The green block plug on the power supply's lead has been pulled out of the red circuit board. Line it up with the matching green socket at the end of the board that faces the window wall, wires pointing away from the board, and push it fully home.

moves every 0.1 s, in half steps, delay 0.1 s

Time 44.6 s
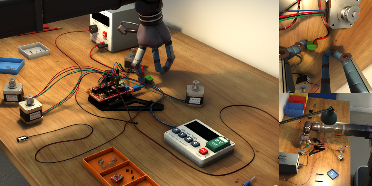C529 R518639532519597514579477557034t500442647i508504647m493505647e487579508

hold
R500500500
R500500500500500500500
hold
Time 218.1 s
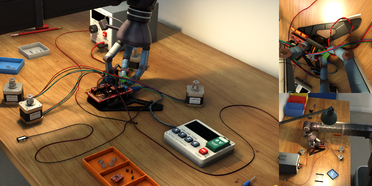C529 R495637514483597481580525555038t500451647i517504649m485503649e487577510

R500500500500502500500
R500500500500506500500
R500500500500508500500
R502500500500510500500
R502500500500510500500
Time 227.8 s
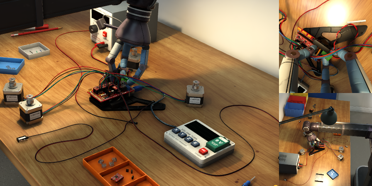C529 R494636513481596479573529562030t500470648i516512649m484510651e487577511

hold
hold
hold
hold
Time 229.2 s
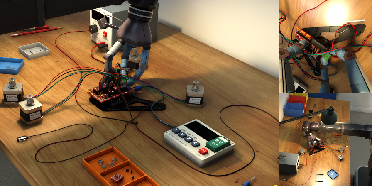C529 R495636514480596479573529562044t500445646i515509648m483507650e488577511

hold
Ri493499496m508502497
Ri501500497m495510499
Ri503501498m496512499
Ri502500497m496512498
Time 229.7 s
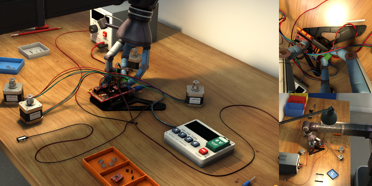C529 R495636514480596479573529562046t500447647i516510647m481511650e488577511

Ri500499498m497506498
Ri498499500m502495497
Rm504492498
Ri498499501m504492499
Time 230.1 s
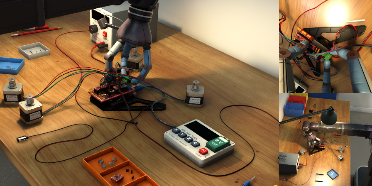C529 R495636514480596479573529562049t500447647i517509645m480516647e488577511

Ri497499502m503495500
Ri496499502m505493500
Rm507492499
Ri495499500m509492498
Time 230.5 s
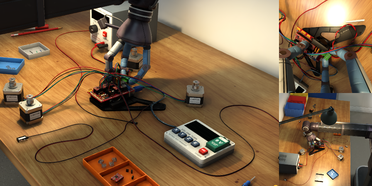C529 R495636514480596479573529562045t500447647i516508648m481510648e488577511

Ri494500498m510494496
Ri495502496m510498494
Ri497506497m507502496
hold
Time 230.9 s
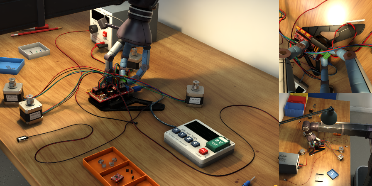C529 R495636514480596479573529562044t500447647i517508647m484508647e488577511

hold
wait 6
R498500500
R496500501
R494500501
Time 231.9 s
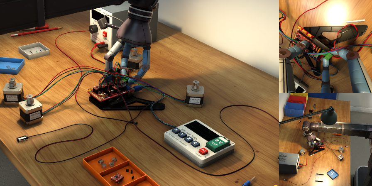C529 R495636514480596479573529562046t500447647i517511647m484511647e488577511

R494500501
hold
hold
hold
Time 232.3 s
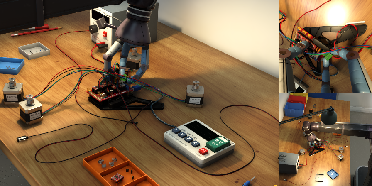C529 R494636514480596479573529562046t500447647i517512647m484511647e487577511

Ri497496499m498501500
Ri495493499m496502500
Ri492491498m496503500
Ri491491498
Ri491493497m500502500
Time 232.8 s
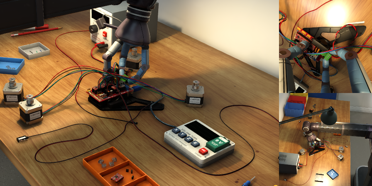C529 R494636514480596479573529562046t500447647i515508647m480512647e487577511

Ri494496496m503500499
Ri497501496m507499499
Ri502506498m510497499
Ri505509499m513496498
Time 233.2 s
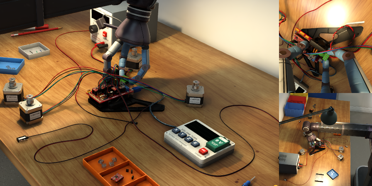C529 R494636514480596479573529562045t500447647i512505646m479514647e487577511

Ri504510499m514494497
Ri502510500m512493496
hold
hold
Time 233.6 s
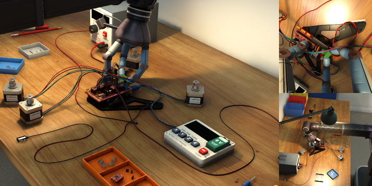C529 R494636514480596479573529562047t500447647i520513646m487512647e487577511

Ri494490501m491503500
Ri497487501m489502499
Rm490501499
Rm494502500
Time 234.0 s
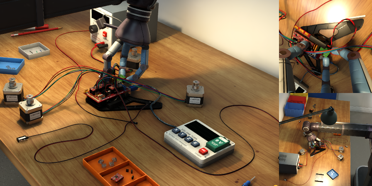C529 R494636514480596479573529562046t500447647i518512647m484511646e487577511

Rm500501501
Rm502501502
Rm503500501
hold
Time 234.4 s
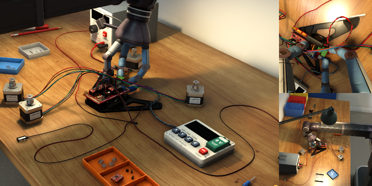C529 R494636514480596479573529562048t500447647i518507648m480512647e487577511

hold
Ri500494500
Ri503496501
Ri505498500
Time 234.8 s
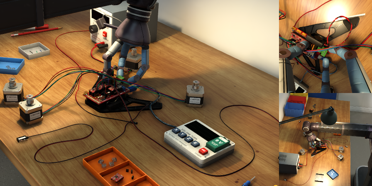C529 R494636514480596479573529562047t500447647i519506648m482512647e487577511

Ri507503500
Ri508506498
Ri504506499
Rt500501500i500504500
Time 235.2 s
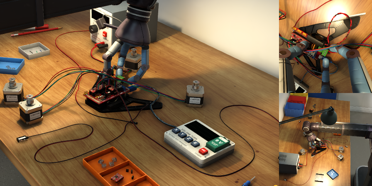C529 R494636514480596479573529562051t500447647i524509647m482512647e487577511

Rt500502500i498502500m499500500
Ri497501500
Ri498501500
hold
Rt500501500i500501500
hold
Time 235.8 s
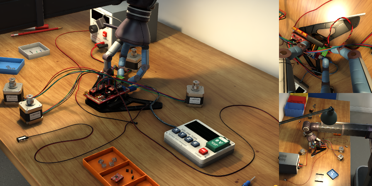C529 R494636514480596479573529562049t500449647i521512647m481512647e487577511

hold
R498500500500496500500
R496500501500492502500
R494500501500490502500
R494500501502490502500
R494500501502492502500
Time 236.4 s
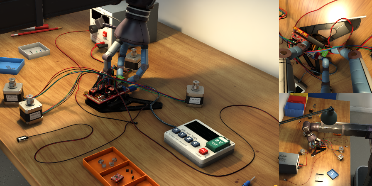C529 R493636514480596478570529565050t500449647i521513647m481512647e486577511

hold
hold
hold
R498500498502498502500
R498500498505498503500
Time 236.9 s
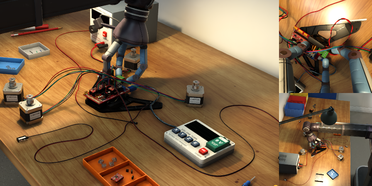C529 R493636514480596479568529567050t500449647i521513647m481512647e486577511

hold
R498500500503498504500
hold
hold
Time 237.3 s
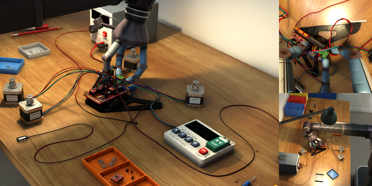C529 R492636514479596480567529568050t500449647i521513647m481512647e486577510

hold
hold
Rt500502500i496496500m503498500
hold
hold
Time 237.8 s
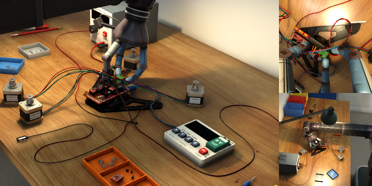C529 R492636514478596480567529568049t500449647i520513647m481512647e486577510

hold
Rm501498499
Rm502497498
Rm502496498
Rm503496498
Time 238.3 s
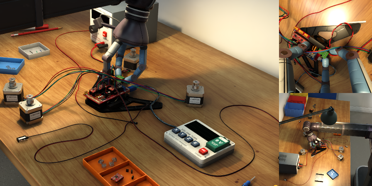C529 R492636514478596480567529568043t500450647i517510647m483510647e486577510

Rm503497498
hold
Rm503500499
Rm502501500
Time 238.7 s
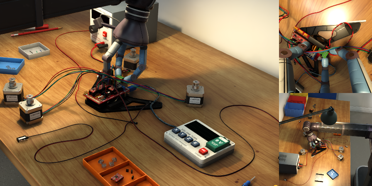C529 R492636514478596480567529568042t500450647i517510647m484508646e486577510

Rm501502501
Rm500503502
Rm499503502
hold
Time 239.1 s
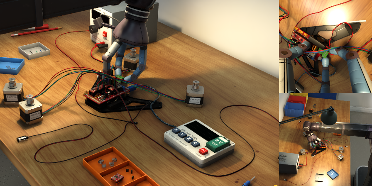C529 R492636514478596480567529568043t500450647i517510647m484510647e486577510

Rm499499500
Rm500498499
hold
hold
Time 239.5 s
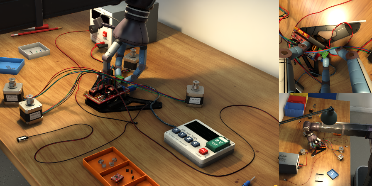C529 R492636514478596480567529568044t500450647i517510647m483511648e486577510

hold
R500500502
hold
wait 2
Rt500507500i492495500m508495500
